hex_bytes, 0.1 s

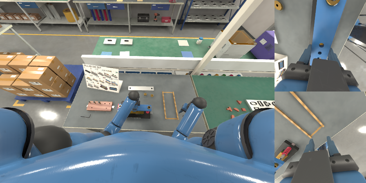R 383 748 221, 0 100 0, 82 0 -57, 45. L -24 777 285, -1 100 0, -4 0 -100, 56. Base. Head 0 60. Camera 928, 0 87 50, 100 0 0

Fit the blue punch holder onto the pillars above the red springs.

8008008008008008008678017FE81A800800800836800800800800800
